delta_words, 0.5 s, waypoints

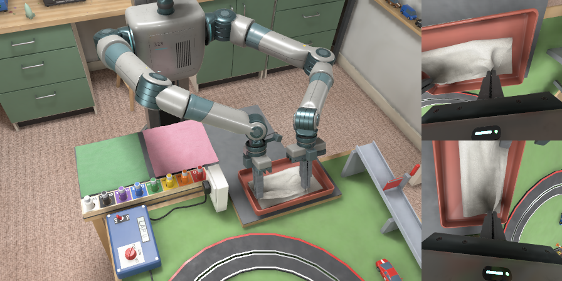R 183 1089 722, 12 93 -36, 30 -37 -88, 2. L 356 1099 771, 12 93 -35, 95 1 33, 3. Camera 1130, 1 75 66, 100 -1 0

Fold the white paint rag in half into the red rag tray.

R right 1 down 2 near 1 ccw 1 close 2 L right 6 away 2 tipright 1 close 3
